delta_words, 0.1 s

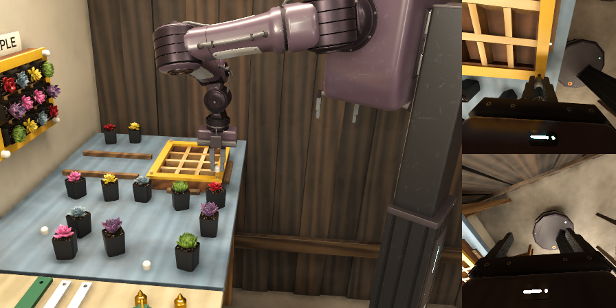R 368 439 1357, 0 100 0, 95 0 -32, 110. L -29 526 1125, 0 100 0, 100 0 -9, 17. Base. Camera 1411, 1 40 92, 100 -2 0

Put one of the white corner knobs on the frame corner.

R right 0 L down 4 tipaway 0 close 17 B500500500
